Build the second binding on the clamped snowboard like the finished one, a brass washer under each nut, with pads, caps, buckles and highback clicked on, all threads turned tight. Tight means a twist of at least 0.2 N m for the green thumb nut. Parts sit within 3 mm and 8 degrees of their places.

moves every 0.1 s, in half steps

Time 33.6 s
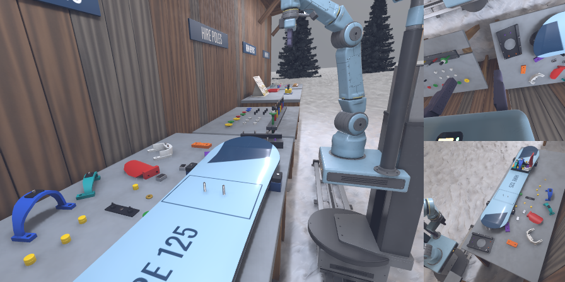C517 R583476501500600499462499408072e651470515

hold
R500496500
R500488500e500488500
R500478500e503474501
R500464500e503462501
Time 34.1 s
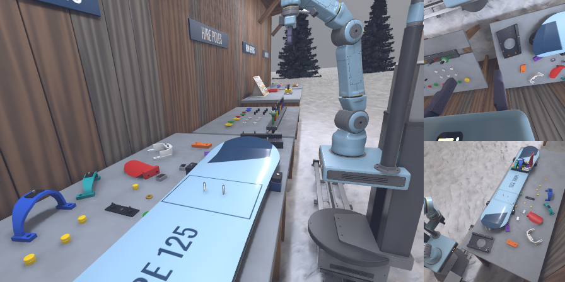C517 R583473501500600499462499407072e651467515

R500456500e497458499
R500448500e492460498
R500448500e492462498
R500454500e496460500
R500460500e498460501
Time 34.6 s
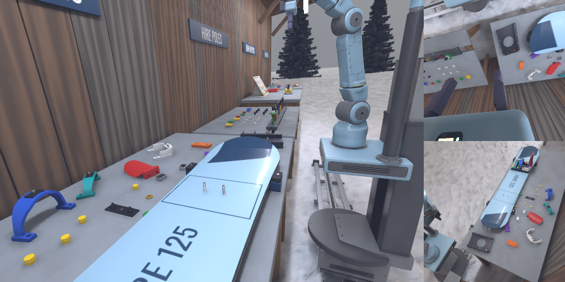C517 R583460501500600499462499408072e650456514

R500462500e500458500
R500460500e500458500
R500458500e500458500
R500458500e497458499
R498462501e500460500
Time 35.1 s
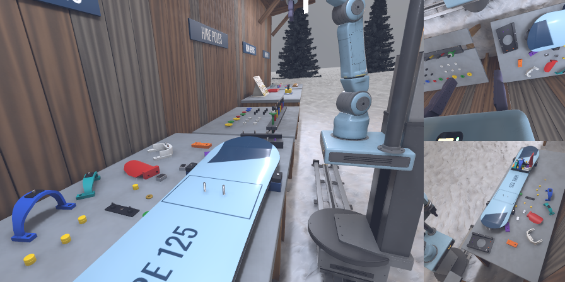C517 R583449501500600499462499408072e650445514

R498462501e500460500
R500460500e502460499
R502460499e500460500
R502460499e500460500
R500460500e500460500
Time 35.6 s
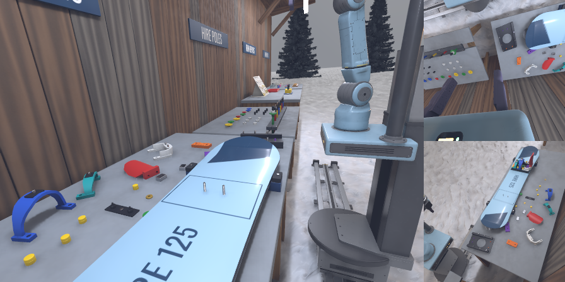C517 R583438502500600499462499408072e650434514

R499460498e500460500
R500464500e503458501
R500474500e510458501
R500486500e508474502
hold
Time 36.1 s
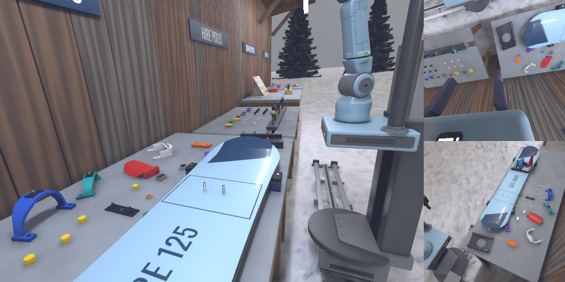C517 R583431501500600499462499407072e651424515

hold
hold
hold
hold
R492514486503500505500
R483530470504500511500
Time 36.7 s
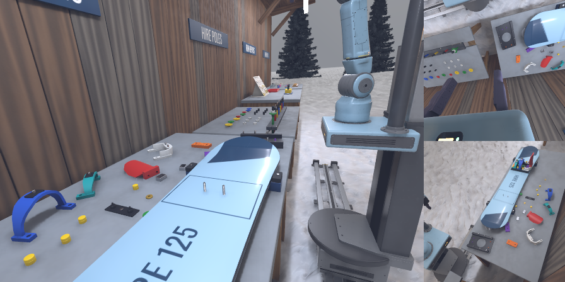C517 R583432501499600500462500408072e652424515

R479548459506500515500
R478560457505500518500
R476570454506500519500
R475578448507500521500
R471588445507502521500
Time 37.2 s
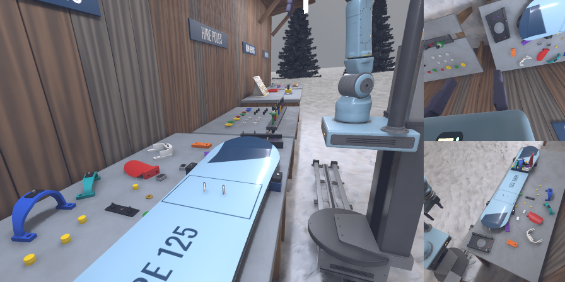C517 R576449489483598507462500407072e659423514

R471590445507500521500
R471590445508500523500
R473588444510500522500
R472588442510500522500
R470588443508500523500
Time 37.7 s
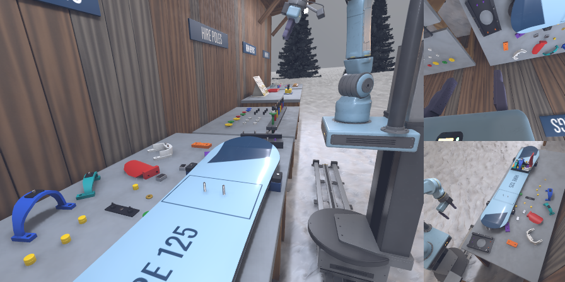C517 R569474473464592515462500408072e656424511

R471590445507500521500
R473590444509500520500
R470590443510500522500
R470588443508500523500
R473588444507500521500
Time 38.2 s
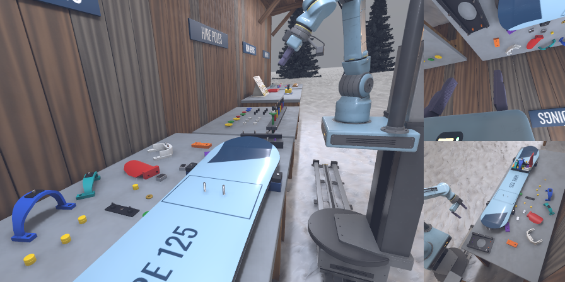C517 R561498458447582522461500408072e643427501

R473588444509500520500
R472588447509500520500e450538425
R471588445507500521500
R473588444508500523500
R471588445510500522500
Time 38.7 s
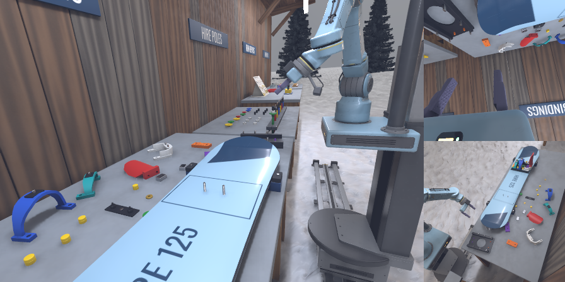C517 R553523443432567528462500408072e629439481

R474590446509502520500
R475590452506502519500
R480592461506500515500
R485586469504500511500
R490578478503500510500
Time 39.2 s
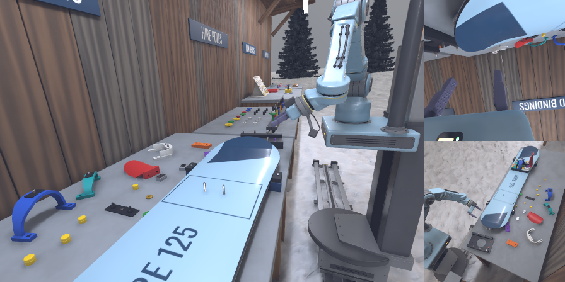C517 R547547431422553533461500408072e620458459

R492574486
R494574490502500503500
R497568495
R500552500
R500524500
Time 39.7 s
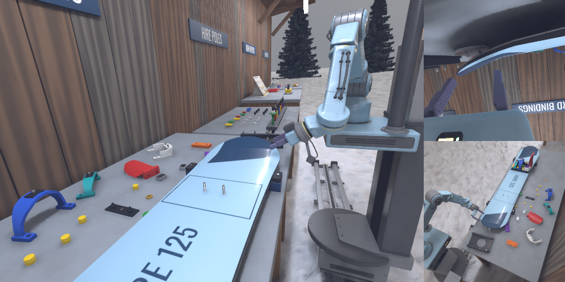C517 R546565428420550534461500408072e615472450

hold
hold
R500500500
R500494500
R500476500
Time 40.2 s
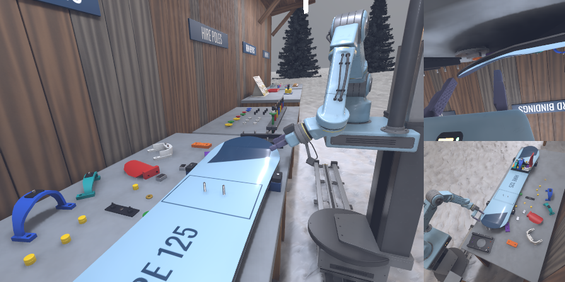C517 R546565428420550534461500408072e615473449

R501468502
R501480502
hold
hold
R500498500 B500501501
B500506505
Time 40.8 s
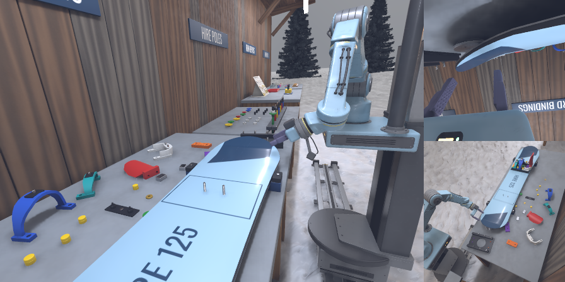C517 R546562428420550533461500408072e616469451

B500514512
B500523520
B501532528
B502539534
B503547540
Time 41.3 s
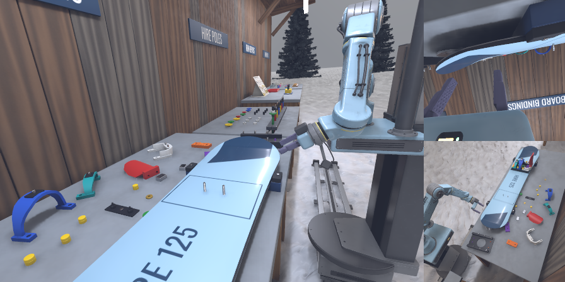C517 R548561405418550527469500405072e616469433

B504553546
B507557550
R500500500 B510561553
B513566556
B516567558
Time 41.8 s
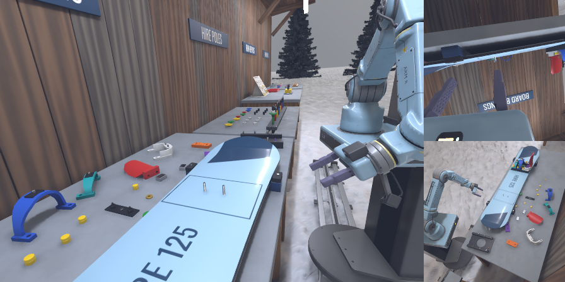C517 R557562351414550510488500401072e618469392

B519566558
B522565558
B525564558
B526559554
B527556552
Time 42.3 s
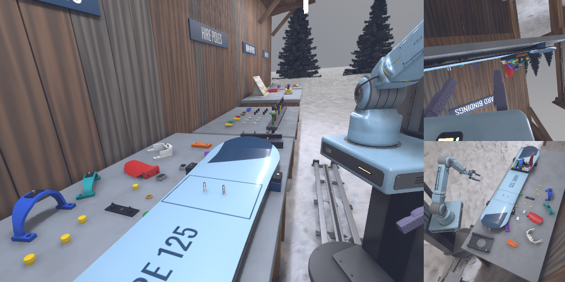C517 R571561296414550492509500400072e621469349

B527550548
B526542543
B522535536
B519529531
B516521524
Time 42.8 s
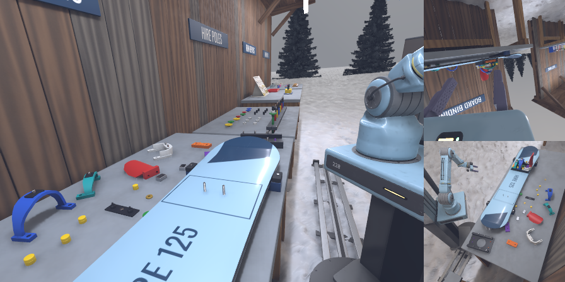C517 R584562261416550479525500403072e625469321

B510512516
B503504509
hold
hold
hold
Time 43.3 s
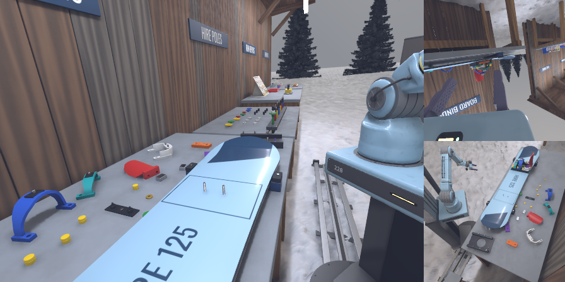C517 R587561256417550476528500404072e627469318

hold
hold
R492472507500502500500
R482446517499504498500
R458448540501510497500
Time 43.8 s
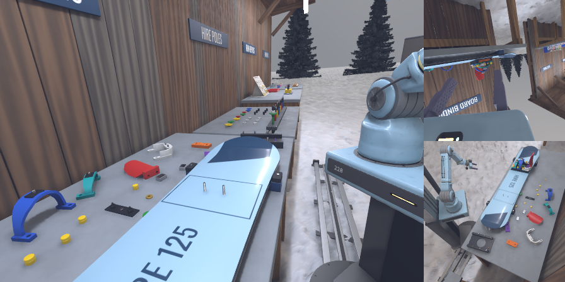C517 R585556258417550477527500404072e626465321

R434474563502516495500
R420492573502518495500
R417502577500520496500
R418506579501520497500
R420508578501520497500
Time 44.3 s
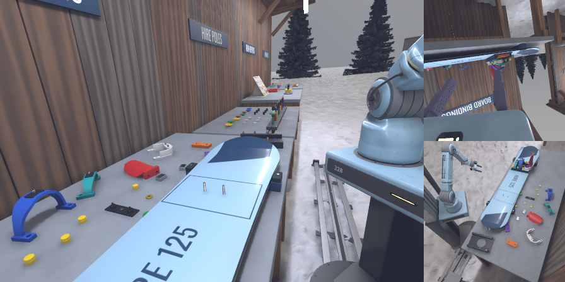C517 R564553277416554491510500401072e614457328

R417506577501522497500
R417506577501522497500
R419506576502520499500
R418504579502520499500
R419504576500520500500
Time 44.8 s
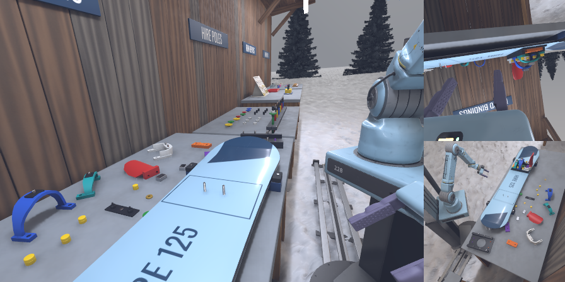C517 R542554298417555508491500400072e602455333

R419506576501522502500
R421506575502520503500
R419506576502520503500
R416504580500522504500
R419508576500520504500
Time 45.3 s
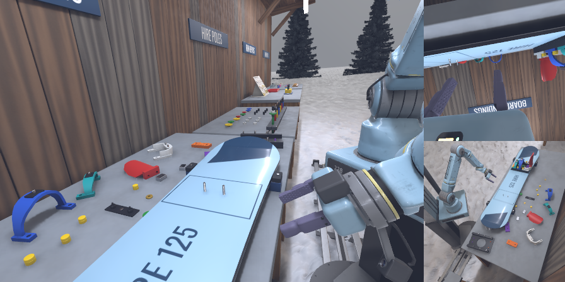C517 R519556319419553524472500404072e589457337

R428520568500518504500
R440538557502514503500
R463550532502508503500
R485552513501504502500
R498532504
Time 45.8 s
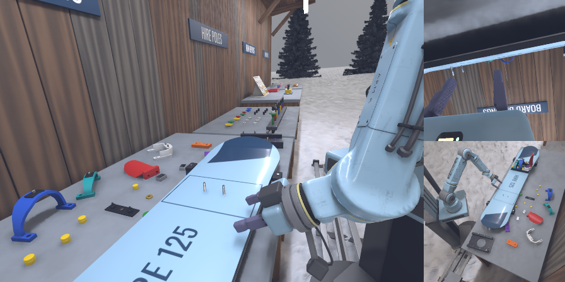C517 R506566331420550533462500408072e578467335

hold
hold
R502500499
hold
hold
R490482503494508497460
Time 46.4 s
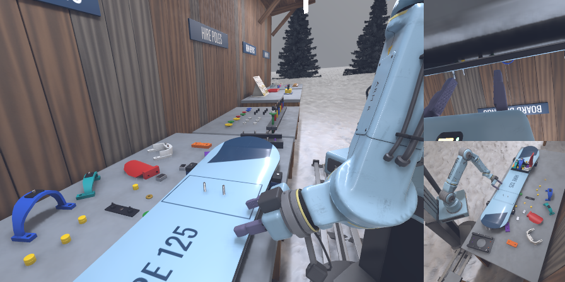C517 R506567331420550533461500408072e578468334

R480466509484518493460
R466470517473530490460
R454484519465540488468
R445488520458546487500
R442488519456548488500
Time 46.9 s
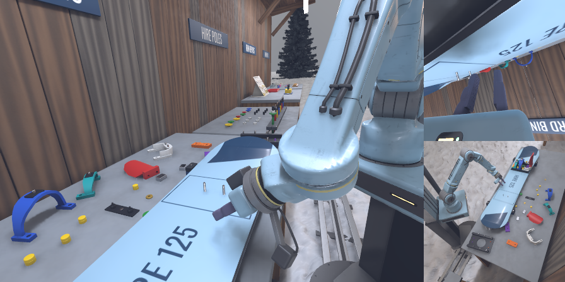C517 R496561336437567540435483426028e569462347

R439488514453546490500
R433490512452544493500
R430490514451542495500
R427492516451542495500
R421494519451542498500
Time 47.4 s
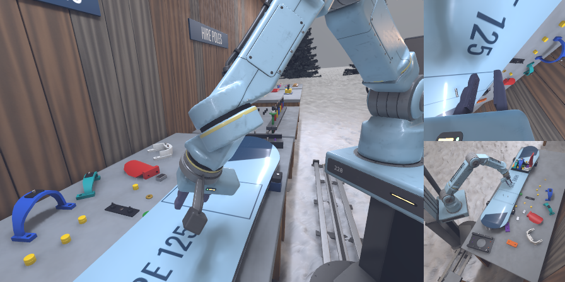C517 R479559340457586527411465471028e554465364

R418494521449542504500
R415494525448540506500
R409492531449540508500
R408492541450540510500e455536574
R408492548451540512500
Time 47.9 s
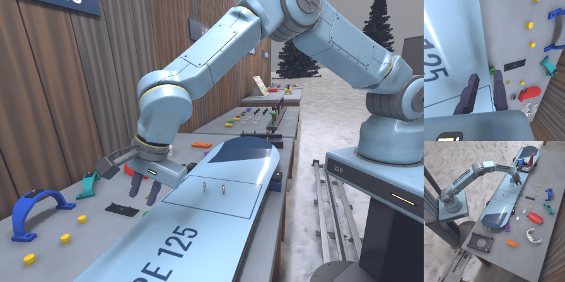C517 R455557348458591501413459526028e541473382

R412492555455538514500
R415492560456536516500
R418492567459536517500
R422490574461536516500
R431492576462534517500
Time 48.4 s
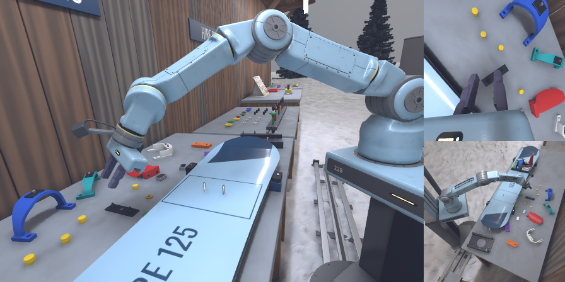C517 R432554365443581484435468569028e534482398

R433492584462534519500
R437492587464536518500
R438492586464536518500e487534530
R439492590465538520500e488538523
R443492585467536519500e487542521
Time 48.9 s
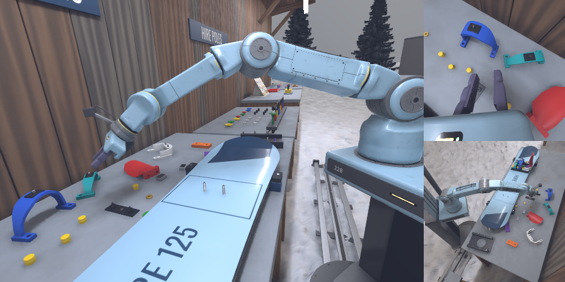C517 R415552388424563482467488594028e530492409

R455502567472530516500e488542519
R470510545482520513500e491534512
R488510519492508507500e496520505
hold
R501500497500500500500
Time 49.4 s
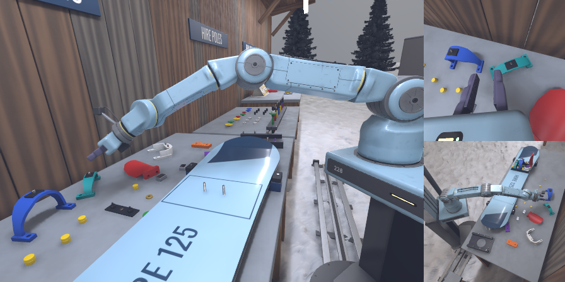C517 R408553399416553486483500599028e528499412

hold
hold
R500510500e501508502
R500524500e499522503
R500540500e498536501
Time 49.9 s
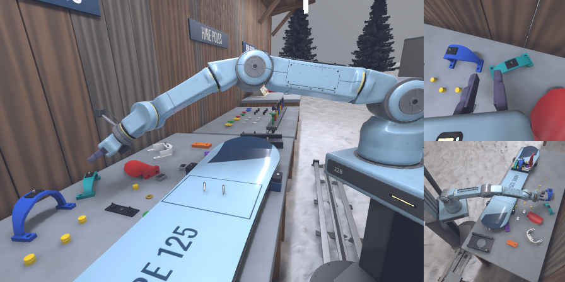C517 R408555399417553486483500599028e528502412

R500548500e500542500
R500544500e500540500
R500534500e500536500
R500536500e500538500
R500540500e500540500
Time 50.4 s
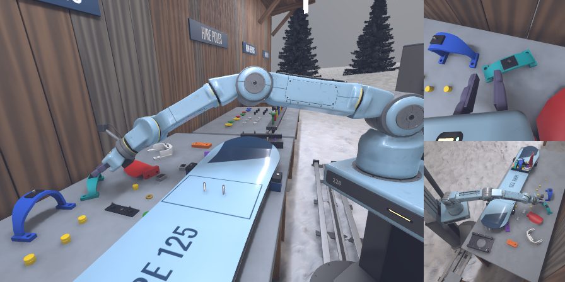C517 R408567399417553486483500599028e528512412

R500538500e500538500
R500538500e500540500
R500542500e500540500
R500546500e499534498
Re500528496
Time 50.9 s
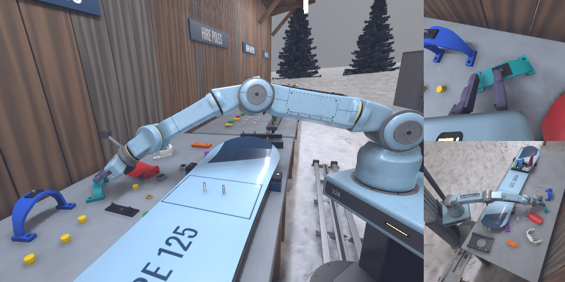C517 R408570399415550486483499599028e529519413

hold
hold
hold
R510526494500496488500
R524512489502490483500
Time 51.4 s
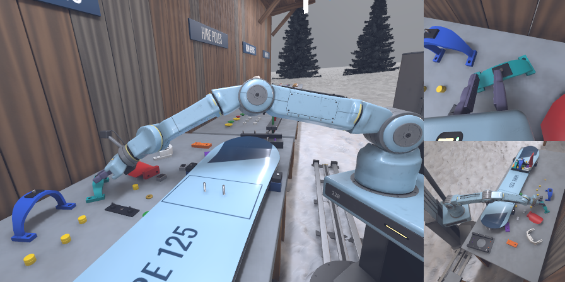C517 R408570399415551485482499598028e529519413

R544528477502482478500
R556548473504478479500
R546568476504482482500
R527586482500490484500
R514590488498494485500
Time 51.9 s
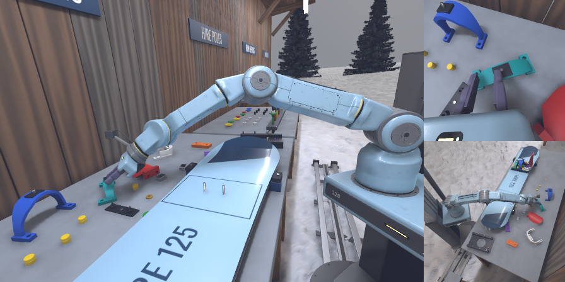C517 R417570395421557476470498595028e532512419

R512590489
R493508499499500498500
hold
R495508498
R503510498502500495500
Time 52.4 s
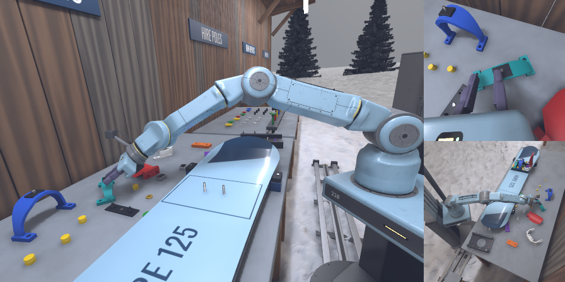C517 R416570395420555475470498595028e533512420

hold
hold
R499512498
R498514501
R498514508
R496514514
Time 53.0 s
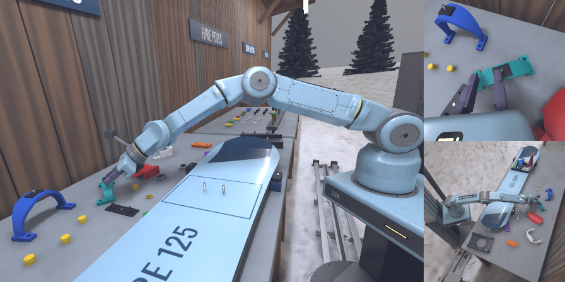C517 R416570395420555476470498595028e533512420

R496514518
R498510517
R502492512501498497500
R511482503500496496500
R534484490502488495500
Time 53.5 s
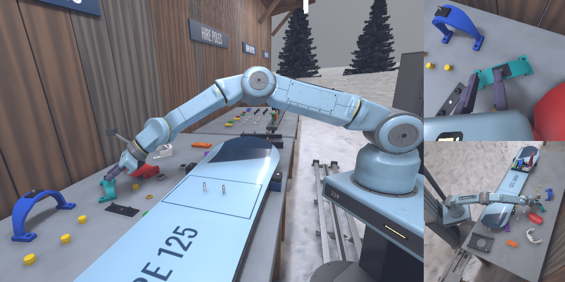C517 R417569398422557474468499595028e533511422

R551502480502482492500
R548522484501482493500
R538534485499486494500
R519540494500492496500
R508538498
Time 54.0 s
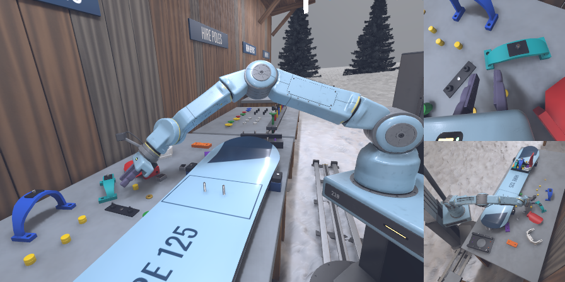C517 R427574394429561465456500590028e536508430

R500522500
hold
R500500500
hold
R496504498
R481514490498500504500
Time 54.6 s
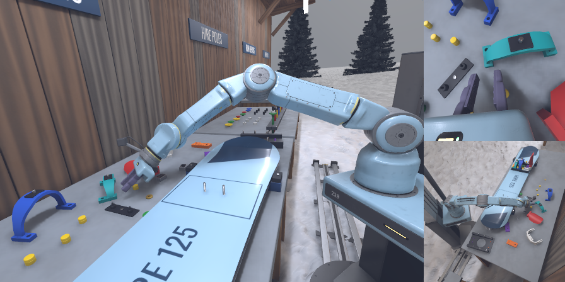C517 R427577394429561465456500590028e536510430

R470524483498498504500
R470526483
R478516485
R489508493
hold
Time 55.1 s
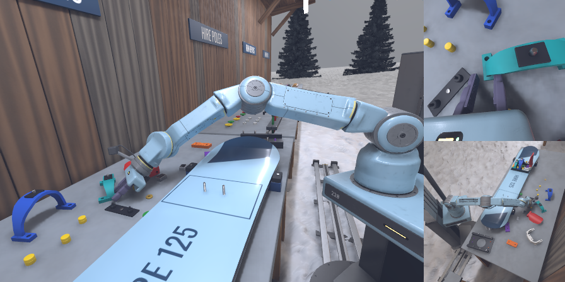C517 R421582390429560463455501589028e531519426

hold
R501500502500500500482
hold
R500500500
hold
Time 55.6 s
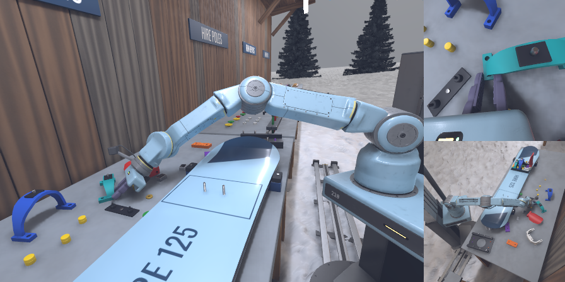C517 R421582390429560463455501589017e532519426

hold
hold
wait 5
R501502502
hold
hold
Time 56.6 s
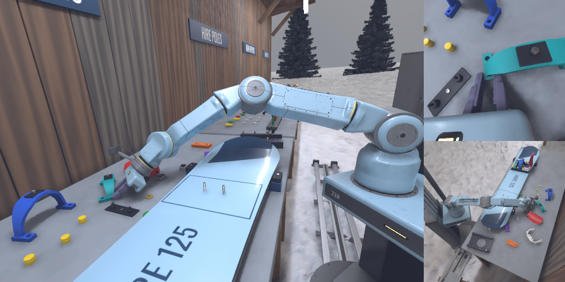C517 R421582390428560463455501589016e532519426

hold
R503472501503498501500
R508442502510494501500
R520426507526486501500
R533436509541478500500e526424481
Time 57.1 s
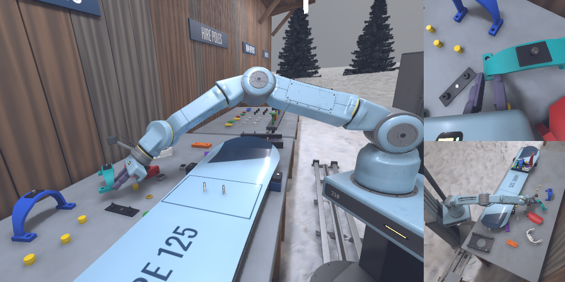C517 R423572391430562465450492586016e534510425

R539450512550472499500
R545462514555466499500
R547474514555462496500
R547482517554462494500
R546488515553460493500
